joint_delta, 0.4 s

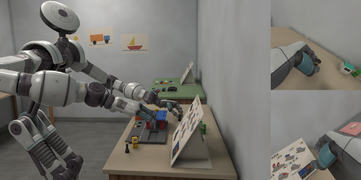R joints 80 92 -69 119 27 -28 132, 706 -465 252, 57 57 -59, 71 -70 0, 49, tips 21 23 153, 30 93 154, 6 93 154. L joints 60 53 -54 99 5 -35 130, 836 260 42, 53 -62 -57, -76 -65 0, 7, tips 22 -42 153, 30 -69 155, 6 -70 154. Torso joints 439. Base. Camera 849 -1588 601, -17 97 -20, 99 16 -4

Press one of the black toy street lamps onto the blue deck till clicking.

R500501500500500500500501t500500500i500500500m500500500 L539532482566555462481493t501494498i500505498m501503499 B500500500
